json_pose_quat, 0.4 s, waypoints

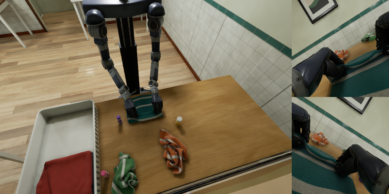R 556 -76 834, 66 17 -73, 74 0 67, 0, tips 17 33 125, 22 48 125, 2 47 125, -13 47 122, -28 49 109. L 563 76 841, 67 -17 -72, -73 0 -68, 1, tips 15 -35 124, 21 -51 126, 4 -51 126, -13 -47 122, -28 -49 109. Base. Camera 1046 -119 1733, -58 15 -80, 26 97 -1
{"right": {"position": [0.556, -0.076, 0.834], "rotation": [0.196, 0.635, 0.681, 0.307], "gripper": 0.000, "thumb": [0.017, 0.033, 0.125], "index": [0.022, 0.048, 0.125], "middle": [0.002, 0.047, 0.125], "ring": [-0.013, 0.047, 0.122], "little": [-0.028, 0.049, 0.109]}, "left": {"position": [0.563, 0.076, 0.841], "rotation": [0.201, -0.634, 0.676, -0.317], "gripper": 0.001, "thumb": [0.015, -0.035, 0.124], "index": [0.021, -0.051, 0.126], "middle": [0.004, -0.051, 0.126], "ring": [-0.013, -0.047, 0.122], "little": [-0.028, -0.049, 0.109]}, "base": [0.000, 0.000, 0.000]}

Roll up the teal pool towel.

{"right": {"position": [0.554, -0.075, 0.834], "rotation": [0.174, 0.645, 0.686, 0.290], "gripper": 0.017, "thumb": [0.015, 0.025, 0.124], "index": [0.022, 0.068, 0.126], "middle": [0.003, 0.070, 0.126], "ring": [-0.014, 0.071, 0.124], "little": [-0.029, 0.074, 0.111]}, "left": {"position": [0.556, 0.080, 0.833], "rotation": [0.174, -0.644, 0.686, -0.291], "gripper": 0.018, "thumb": [0.015, -0.024, 0.124], "index": [0.021, -0.068, 0.126], "middle": [0.004, -0.070, 0.126], "ring": [-0.015, -0.073, 0.123], "little": [-0.030, -0.074, 0.111]}, "base": [0.001, 0.000, 0.000]}
